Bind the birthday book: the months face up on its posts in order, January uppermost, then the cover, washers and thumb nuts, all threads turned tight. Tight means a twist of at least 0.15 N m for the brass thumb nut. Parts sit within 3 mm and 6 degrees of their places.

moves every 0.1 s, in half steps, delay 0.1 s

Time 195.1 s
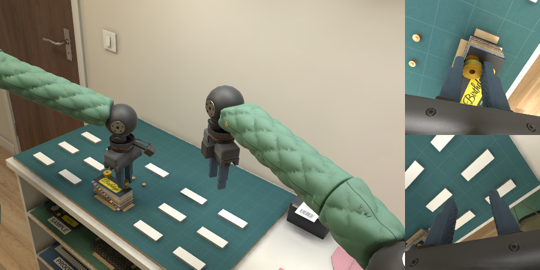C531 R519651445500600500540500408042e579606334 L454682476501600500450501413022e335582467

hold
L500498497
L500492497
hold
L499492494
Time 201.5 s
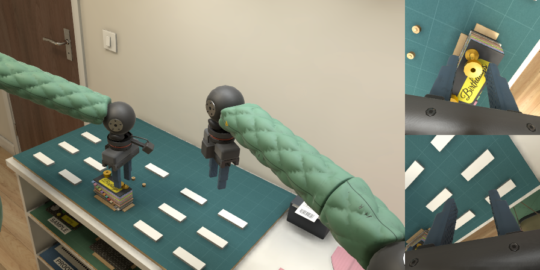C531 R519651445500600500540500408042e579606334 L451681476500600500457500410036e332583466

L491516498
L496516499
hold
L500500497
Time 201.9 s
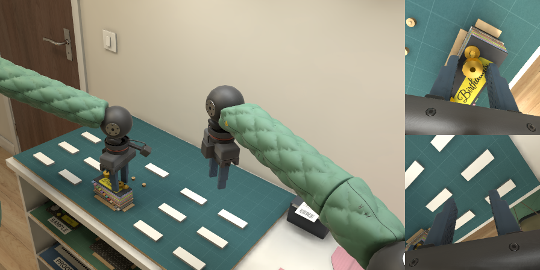C531 R519651445500600500540500408042e579606334 L450685476500600500459500409036e331585466

hold
hold
L500496497500500500481
hold
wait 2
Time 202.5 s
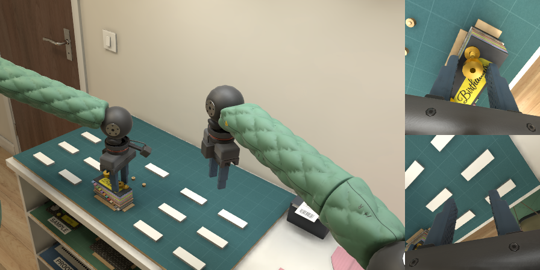C531 R519651445500600500540500408042e579606334 L450685476500600500458500409024e332585466

hold
hold
L498496496500500500492
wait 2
L500494497
L500486497
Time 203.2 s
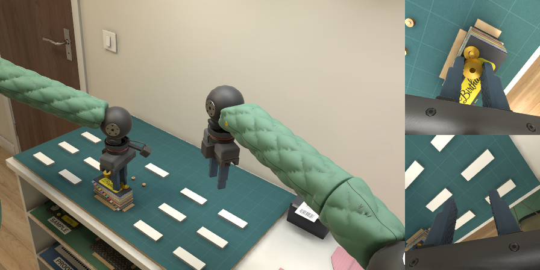C531 R519651445500600500540500408042e579606334 L450685476500600500458500409022e331585466

L500474497
L504470498
L511472496
L518482493
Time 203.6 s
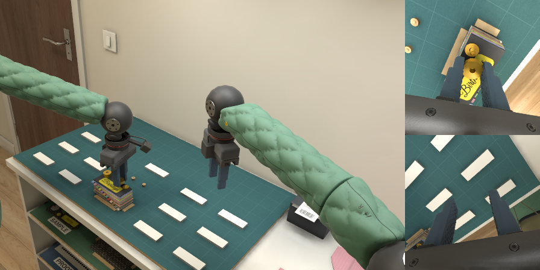C531 R519651445500600500540500408042e579606334 L452679476500600500458500409022e332583466

L523494492
L518504493
L508508496
hold
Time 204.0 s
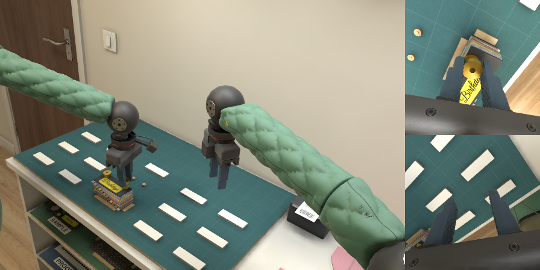C531 R519651445500600500540500408042e579606334 L455681475500600500459500409022e336580467

hold
L500496497
hold
hold
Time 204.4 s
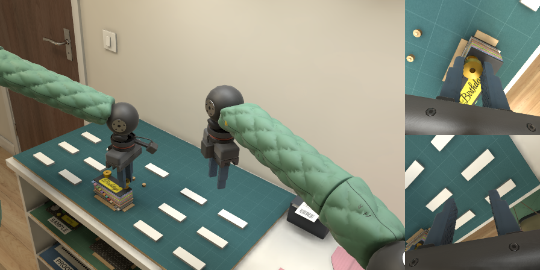C531 R519651445500600500540500408042e579606334 L455681475500600500458500409022e337580467

hold
L497498498
L497500498
L500504497
L500504497
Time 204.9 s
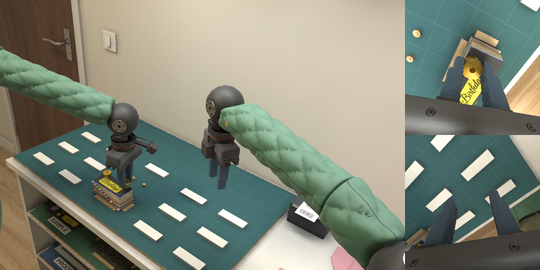C531 R519651445500600500540500408042e579606334 L454682475500600500458500409022e337580467

L500504497
L500504497
L500502497
hold
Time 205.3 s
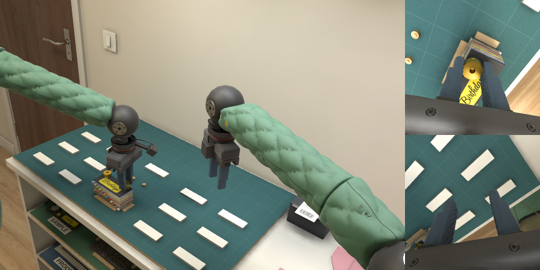C531 R519651445500600500540500408042e579606334 L455683475500600500458500409022e337580467

hold
L498498496500544500500
L498498496501588498500
L498498496501608498500e500532513
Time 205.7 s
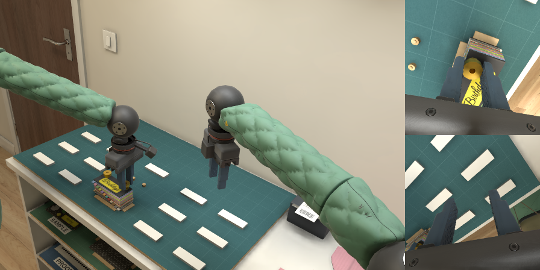C531 R519651445500600500540500408042e579606334 L455683475500600500426500433022e336582468

L498498496500608500500
L498498496500610500500
L498498496500610500500e502526511
L497498498500608500500
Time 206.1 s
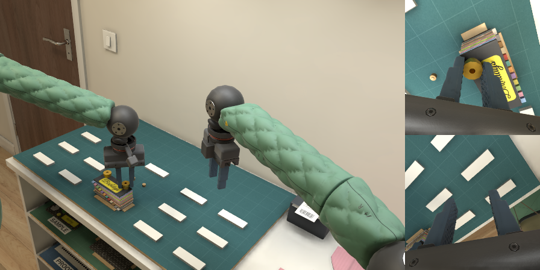C531 R519651445500600500540500408042e579606334 L454683475500600500400500497022e334588469

L497498498500608500500
L497498498500612500500
L497498498500610500500
L497498498500610500500e506518509
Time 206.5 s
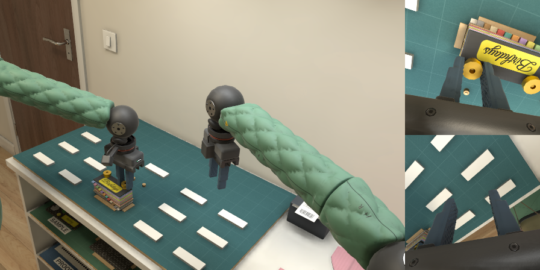C531 R519651445500600500540500408042e579606334 L454683475500600500428500570022e333591470

L497498498500610500500
L498498499500608500500
L498498499500610500500
L498498499500612500500e507514508
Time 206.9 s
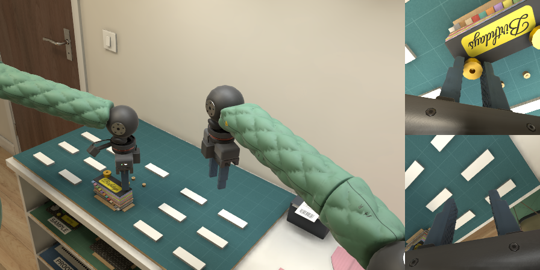C531 R519651445500600500540500408042e579606334 L454683475500600500500500600022e332594470

L498498499500610500500
L498498499500610500500
L498498499500608500500
L498498499500612500500e510508507
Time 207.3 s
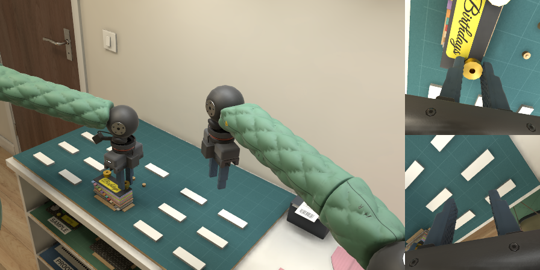C531 R519651445500600500540500408042e579606334 L454683476500600500579500561022e331597471

L498498499500612500500
L498498499500608500500
L500498497500610500500
L500498497500610500500e510508507
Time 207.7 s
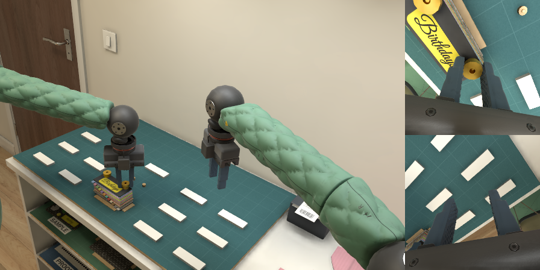C531 R519651445500600500540500408042e579606334 L454683476500600500600500497022e331599471

L500498497500612500500
L500498497500610500500
L500498497501608498500
L500498497501610498500e506506505
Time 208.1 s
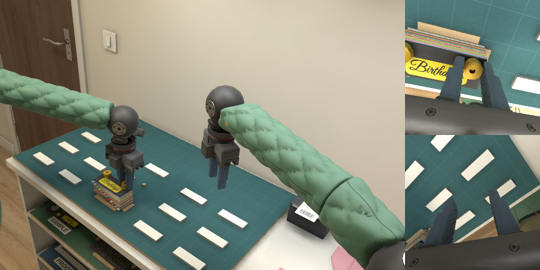C531 R519651445500600500540500408042e579606334 L454683476500600500567500426022e331601472

L500498497500604500500
L500498497500564500500
L500498497500524500500
hold
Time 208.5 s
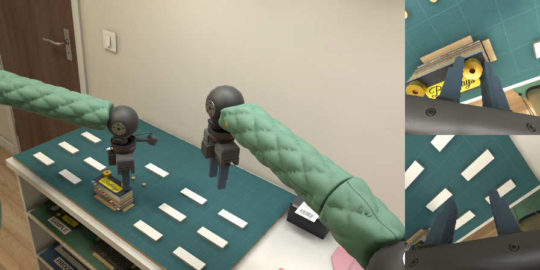C531 R519651445500600500540500408042e579606334 L454683476500600500523500403022e331601472

hold
L500498497500498500510
hold
hold
hold
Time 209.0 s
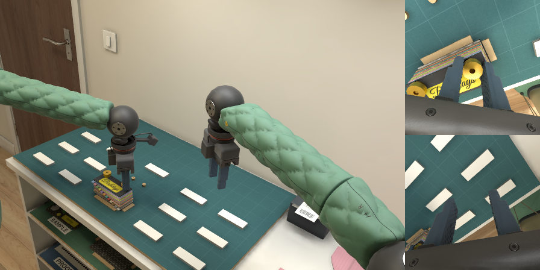C531 R519651445500600500540500408042e579606334 L454684476500600500523500403032e331601472

L500496497500492500500
L500494497500456500500e512494504
L500494497502418501500
L498496499502398501500e512492504
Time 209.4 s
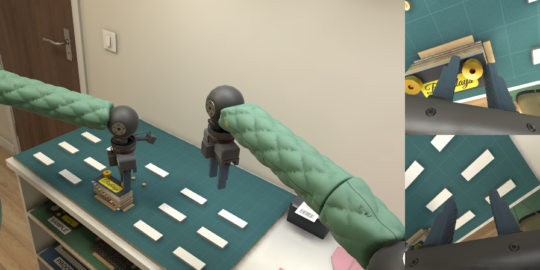C531 R519651445500600500540500408042e579606334 L454683476500600500551500414032e331601472

L498496499500392500500
L497496498500392500500
L500496497500392500500
L500496497500394500500e512490504
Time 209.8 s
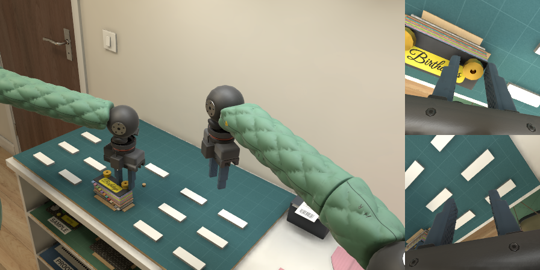C531 R519651445500600500540500408042e579606334 L454683476500600500597500475032e331599471

L498496496500392500500
L498496496502392501500
L500496497502392501500e515486504
L500496497500392500500
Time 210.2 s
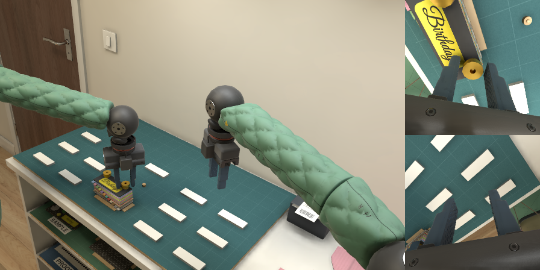C531 R519651445500600500540500408042e579606334 L454683476500600500586500551032e331598471

L498496496500392500500
L498496496500392500500
L501496496500392500500e513486502
L501496496500394500500
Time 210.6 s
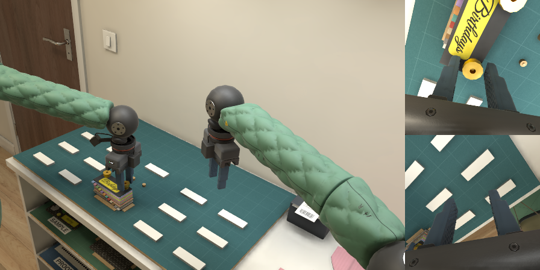C531 R519651445500600500540500408042e579606334 L454683475500600500525500597032e332596471

L500496497500392500500
L500496497500392500500e516484502
L500496497500392500500
L500496497500394500500
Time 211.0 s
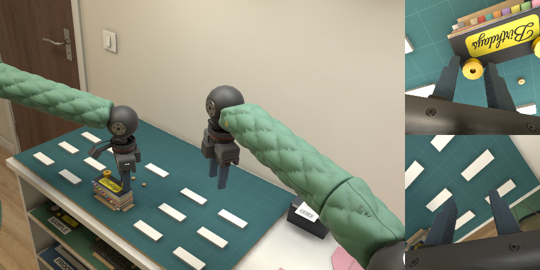C531 R519651445500600500540500408042e579606334 L454683475500600500440500580032e332593470

L500496497500392500500e516482502
L500496497500394500500
L500496497500392500500
L500496497500394500500e519482502
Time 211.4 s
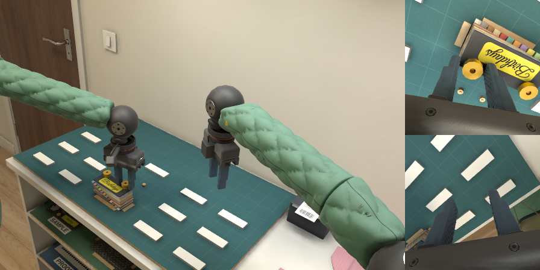C531 R519651445500600500540500408042e579606334 L454683475500600500403500525032e334589469

L500496497500392500500
L500496497500394500500
L500496497500392500500
L500496497500392500500e520478500
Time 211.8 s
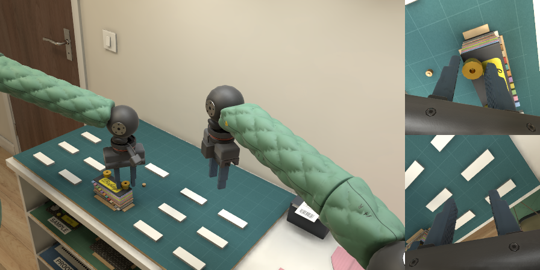C531 R519651445500600500540500408042e579606334 L454683475500600500414500449032e335584468

L498496499500400500500
L498496499500436500500
L500496497500476500500
hold
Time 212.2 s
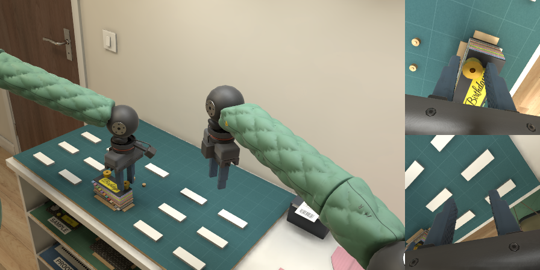C531 R519651445500600500540500408042e579606334 L454683475500600500448500415032e336582467

hold
L500496497502502501487
hold
L500496497500500500500
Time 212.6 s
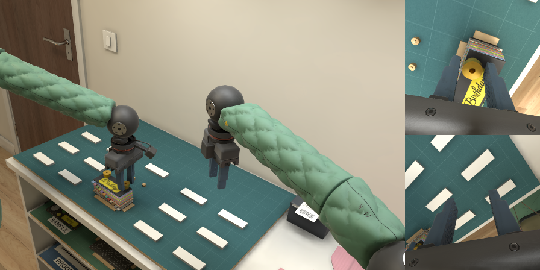C531 R519651445500600500540500408042e579606334 L454683475500600500448500415023e337581467

hold
L500496497500506500500
L500496497500544500496
L500496497500584500500
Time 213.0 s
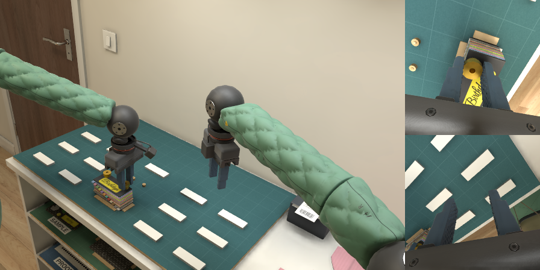C531 R519651445500600500540500408042e579606334 L454683475500600500438500422022e336582468

L500496497500604500500e500530513
L500496497500606500500
L498496499500606500500
L500496497500608500500
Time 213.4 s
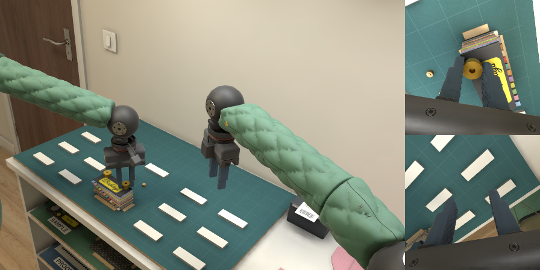C531 R519651445500600500540500408042e579606334 L455683475500600500401500487022e334588469

L500496497500608500500
L500496497500608500500
L498496496500606500500e503520510
L498496496500606500500
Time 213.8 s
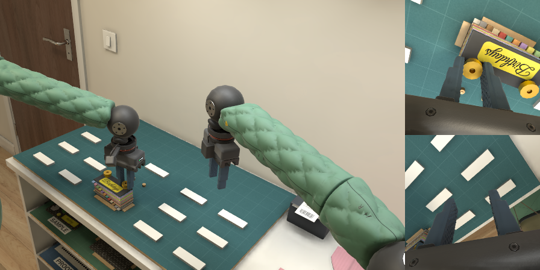C531 R519651445500600500540500408042e579606334 L454683475500600500421500561022e333591470

L500496497500608500500
L500496497500608500500
L500496497500608500500
L500496497500608500500e507514508
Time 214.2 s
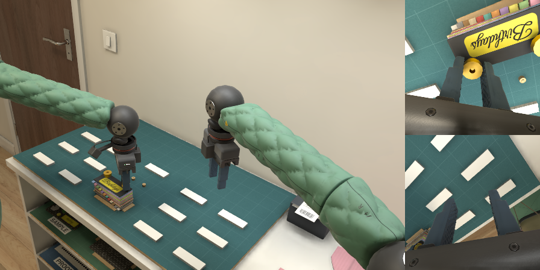C531 R519651445500600500540500408042e579606334 L454683475500600500487500599022e333594470

L500496497500608500500
L500496497500606500500
L500496497500610500500
L500496497500608500500e507510508
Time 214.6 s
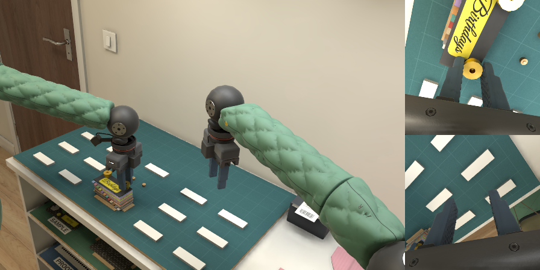C531 R519651445500600500540500408042e579606334 L454683476500600500562500578022e332596471

L500496497500606500500
L500496497500608500500
L500496497500610500500
L498496496500606500500e506506505
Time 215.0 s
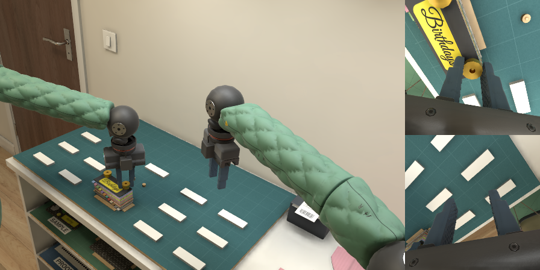C531 R519651445500600500540500408042e579606334 L455683476500600500599500512022e331598471

L498496496500606500500
L500496497500608500500e508508506
L500496497500608500500
L500496497500610500500
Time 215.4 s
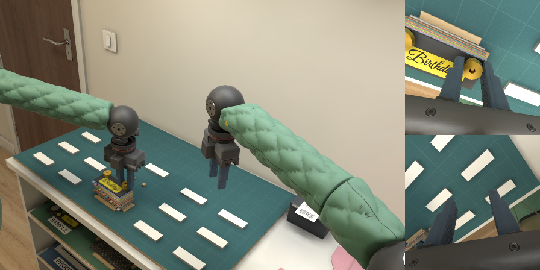C531 R519651445500600500540500408042e579606334 L455683475500600500579500438022e331601472

L498496496500608500500e511504506
L497496498500602500500
L498496499500564500500
L500496497500524500500
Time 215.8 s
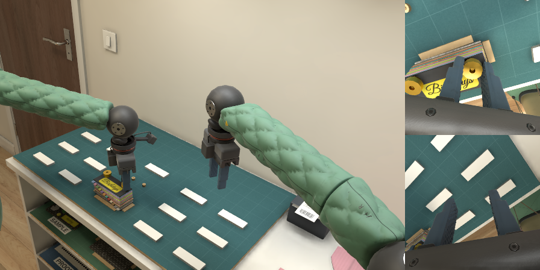C531 R519651445500600500540500408042e579606334 L454683476500600500524500403022e330602472

hold
hold
L500496497500500500510
hold
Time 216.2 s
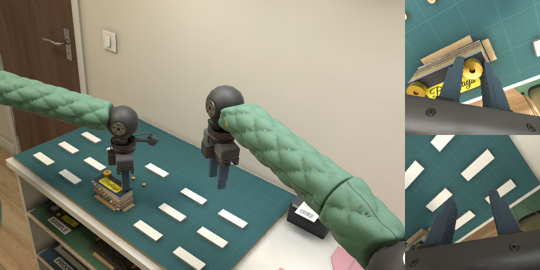C531 R519651445500600500540500408042e579606334 L454683475500600500522500403024e331602472

hold
hold
L500496497500492500500
L500496497500456500500
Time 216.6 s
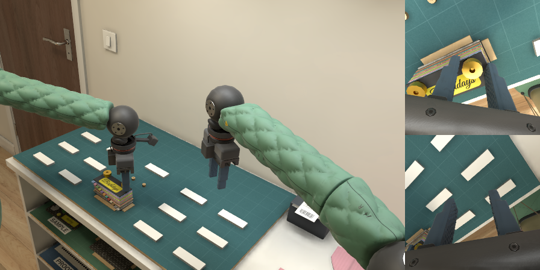C531 R519651445500600500540500408042e579606334 L455683475500600500524500403032e331602472

L500498497500418500500e512494504
L500496497502398501500
L497496498502392501500
L500496497500394500500e512492504
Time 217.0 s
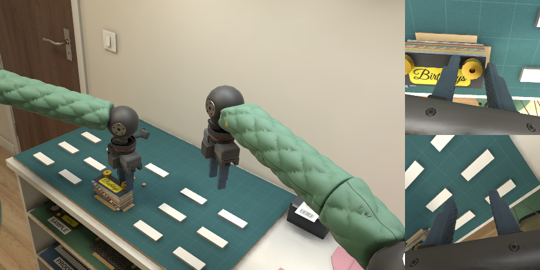C531 R519651445500600500540500408042e579606334 L454683475500600500585500448032e331600472

L500498497500392500500
L500496497500392500500
L500496497500392500500
L500496497500392500500e512492504
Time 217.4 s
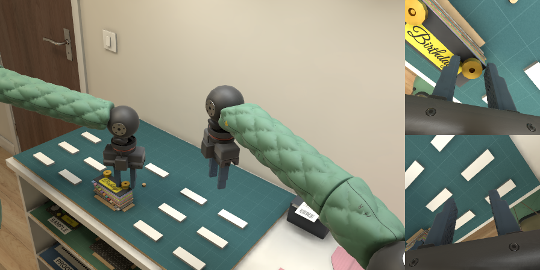C531 R519651445500600500540500408042e579606334 L455683475500600500597500524032e331598471

L498496496500394500500
L497496498500394500500
L500496497500394500500
L501496498500394500500e518486503
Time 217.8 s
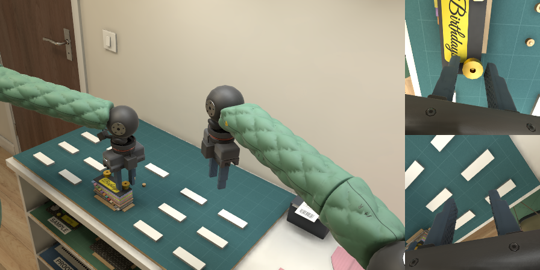C531 R519651445500600500540500408042e579606334 L454683475500600500560500580032e332597471

L500496497500394500500
L498498496500390500500
L498496496500392500500e516484502
L500496497500394500500
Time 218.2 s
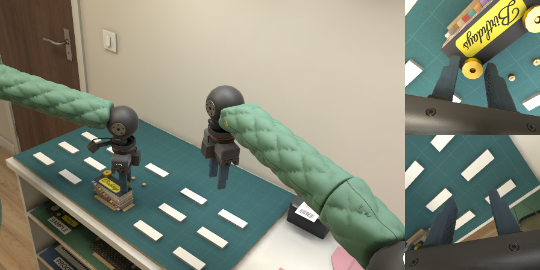C531 R519651445500600500540500408042e579606334 L454683475500600500477500597032e332594470

L500496497500392500500
L500496497500392500500e516484502
L500496497500394500500
L498496499500394500500
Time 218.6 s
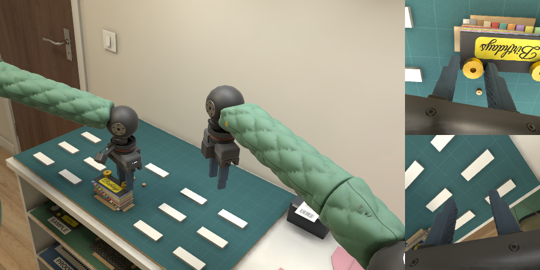C531 R519651445500600500540500408042e579606334 L454683475500600500420500560032e333592470

L500496497500394500500e519482502
L500496497500394500500
L500498497500394500500
L500496497500392500500e517480500
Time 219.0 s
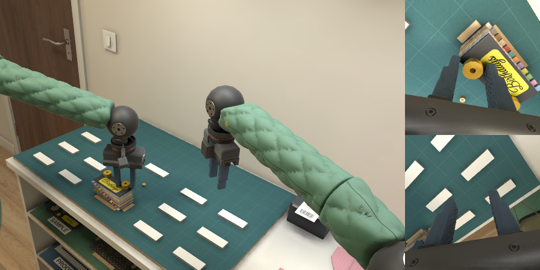C531 R519651445500600500540500408042e579606334 L454683475500600500401500486032e334587469

L500496497500392500500
L500496497500392500500
L500496497500398500500
L500496497500436500500
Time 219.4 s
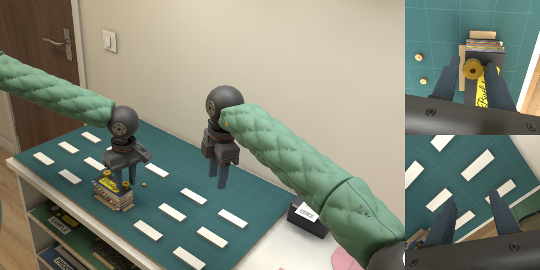C531 R519651445500600500540500408042e579606334 L454683475500600500438500421032e336583468

hold
L497496498500496500500
hold
hold
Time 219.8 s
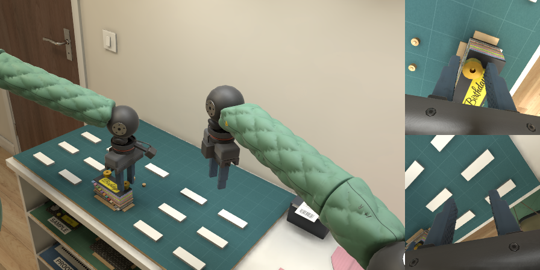C531 R519651445500600500540500408042e579606334 L454683475500600500447500415032e336582467

L500496497500500500487
hold
hold
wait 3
L500496497500508500500
